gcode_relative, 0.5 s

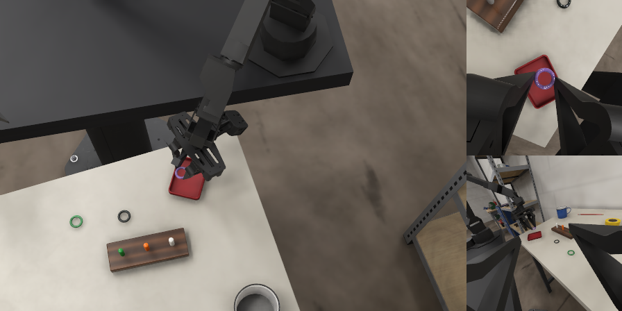R 283 -172 194, 50 87 -6, 87 -50 1, 66. L 370 174 70, 13 -32 -94, -92 -40 1, 27. Camera 890 173 1339, -39 8 -92, 19 98 1

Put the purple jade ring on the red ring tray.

T2 G91 G1 X-10.9 Y6.7 Z-21.5 A0.1 B0.1 C0.1 S23.4
